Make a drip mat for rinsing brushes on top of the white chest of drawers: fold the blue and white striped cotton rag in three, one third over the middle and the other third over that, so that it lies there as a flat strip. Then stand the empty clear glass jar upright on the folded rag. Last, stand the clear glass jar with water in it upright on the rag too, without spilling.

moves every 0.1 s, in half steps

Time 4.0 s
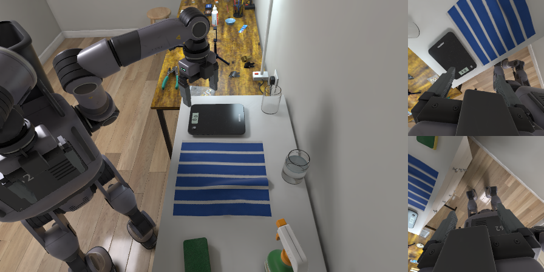C549 R413613320499600499425499434094e344575310 L489621398501600500425501434094e423578372

hold
Le504504494
Le508512484
Le512518478
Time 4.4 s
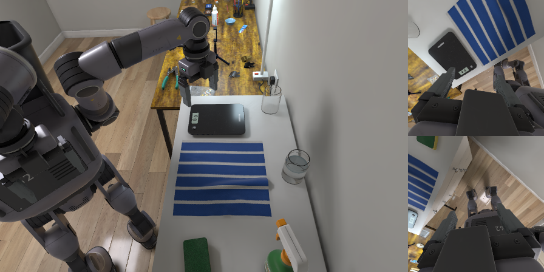C549 R413613321500600499425499434094e344575310 L489621399501600500425501434094e423579370

L492498506502498502460
L476494522506496508460
L458488542512492516478
L441482557518488522500e498496506
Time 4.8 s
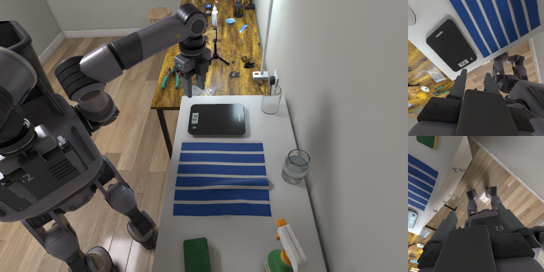C549 R413613321499600499425499434094e344575310 L484620403495600504427499431042e424580368

L431478565522486526500e496496506
L427476565522484528500e498496504
L427476563522484528500e502498502
L429476561522484528500e504500502
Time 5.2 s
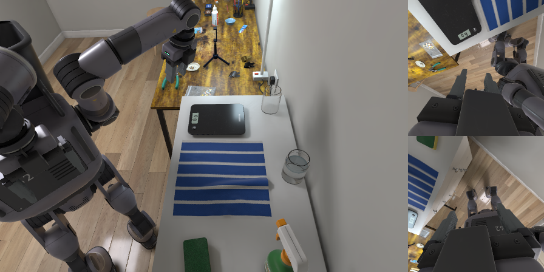C549 R413614321499600499425499434094e344575310 L467614418472594519437497422042e424579370

L429474559522484528500e512506498
L434472553522484528500
L436470547520484530500
L436470543520484530500
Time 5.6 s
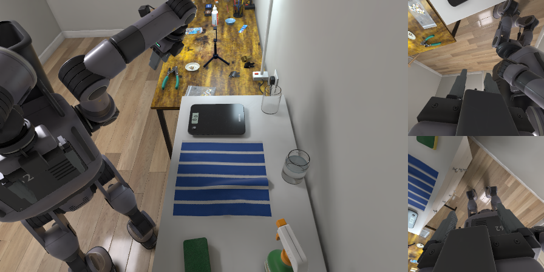C549 R413614320499600499425499434094e344575310 L453608429450582527448497415042e426581369

L440470537520482528500
L444468528518480528500e512504502
L450466518518480528500e510504502
L454466510518480528500
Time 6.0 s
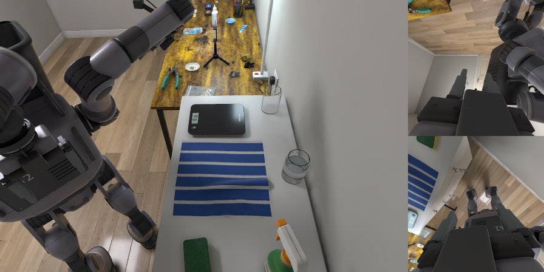C549 R413613321500600499425499434094e344575310 L441602435431567529461499408042e429582369

L458464498516478526500
L462464488514476526500e536530484
L466464480512476526500e568564473
L474464468510474526500e596596471
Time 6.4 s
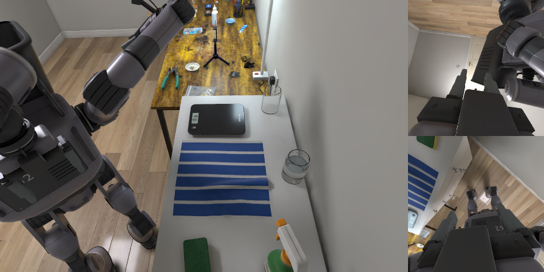C549 R413613321500600499425499434094e344575310 L433594431416549521477502403042e437589366

L480464454510472524500e608616485
L485466444508470522500e612626511
L489468436506468518500e606626539
L495472426504466514500e597622567
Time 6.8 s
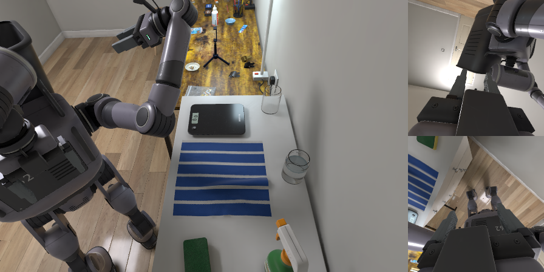C549 R413613320500600499425499434094e344575310 L430587421407537505496506400042e460614367

L501480422500464510500e581606587
L505488418498462506500e563590595
L509496420496462502500e547566598
L513504422496462498500e531548588
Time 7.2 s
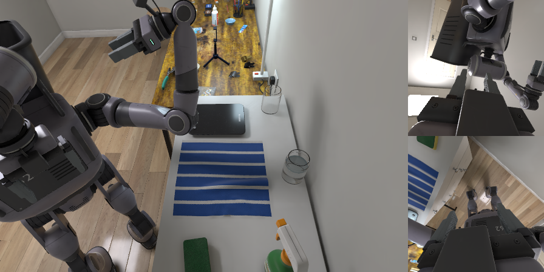C549 R413613321500600499425499434094e344575310 L431585404408533480523506403042e474633387

L515514428494462492500e519534576
Re500502500 L519522432494464488500e513526572
L521528438496466484500e509522568
L522534444496466480500e505518566
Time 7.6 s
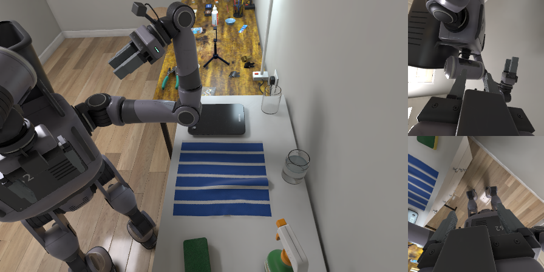C549 R413613321500600499425499434094e344575310 L436590387421540454550499413042e477639402

L526544450498468478500e501520562
L530550458502472476500e499518562
Re500498500 L532558468506474474500e495516570
L534566478510478472500e489514582
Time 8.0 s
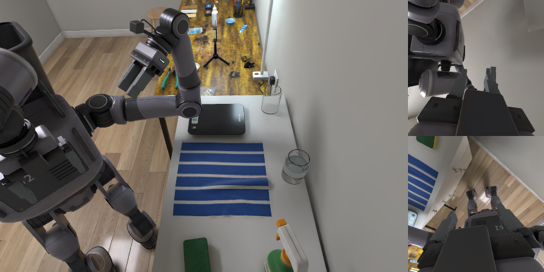C549 R413613320499600499425499434094e344576310 L442602379440554441566490425042e477643416

L534570490514482470500e483508590
L534576500518486470500e477502590
L534576508522490472500e471494590
L534576516526494472500e467488586
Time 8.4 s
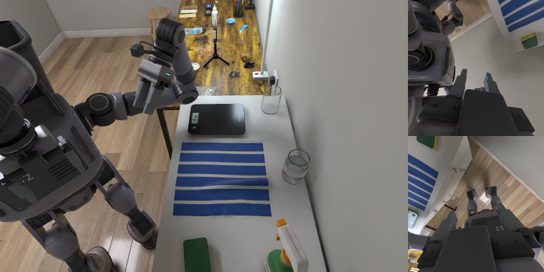C549 R413614320499600499425499434094e344575310 L450618379459573446570487429042e472644435

L534576524528496472500e463482580
L534574528528496474500e453470584
L530570528528498478500e435444597
L526560528524498480500e427428587
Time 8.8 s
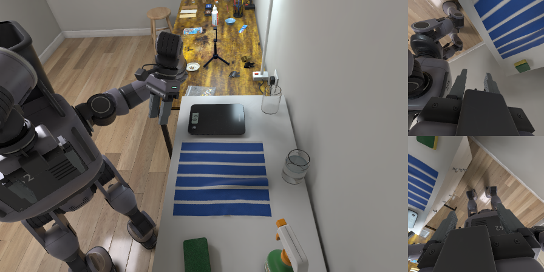C549 R413613321499600499425499434094e344576310 L456633385474589462569489428042e462638454

L524552526522500482500e441440559
L524554528524500482500e454452538
L528560532528498480500e454448530
L530564536530498480500e454442524
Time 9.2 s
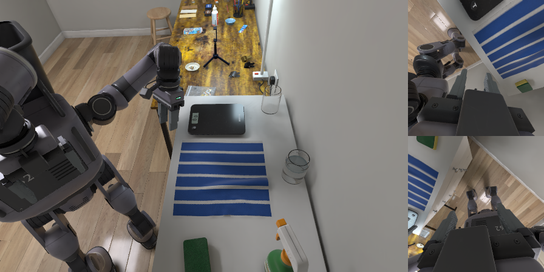C549 R413614320499600499425499434094e344576310 L462646392487597479568494427042e450625464

L530566538532498480500e460446516
L528558534528498482500e476464506
L522546528522498484500
L514528518514500490500
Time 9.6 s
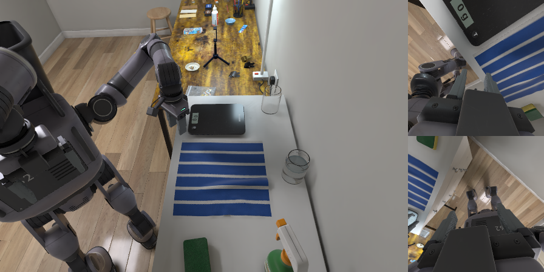C549 R413613320499600499425499434094e344575310 L467657398499600498569500427042e445617466

L506512506506500496500
hold
hold
L500502500
L504520504
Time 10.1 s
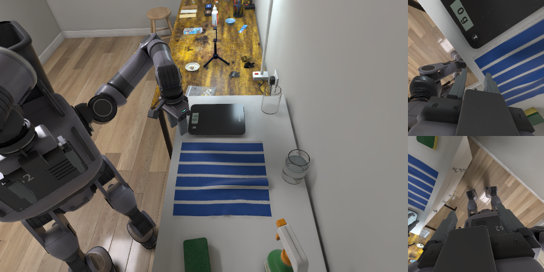C549 R413613321499600499425499434094e344575310 L467658399500600500569500427042e445617466

L508542508500502500500
L510562510
L512572510500502500500
L508566506
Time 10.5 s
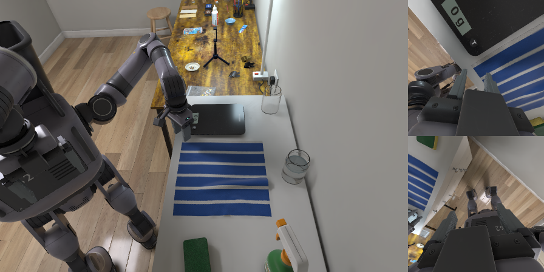C549 R413613320499600499425499434094e344575310 L469670401499600500568500426042e443617467

L504552502
L502536500
L500526500
L500514500
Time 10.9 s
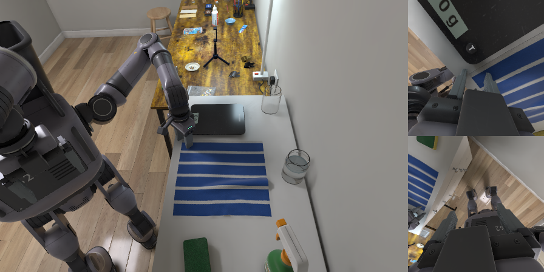C549 R413613320500600499425499434094e344575310 L470678401499600500567500426042e443617467

hold
hold
L502506498502500500490
L506504494502500500479
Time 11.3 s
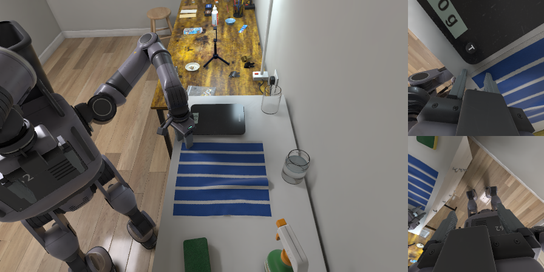C549 R413613321500600499425499434094e344575310 L470679401501600500567499426042e443617467

L508504490
L508504490500500502500
Le504486492
Le494466490
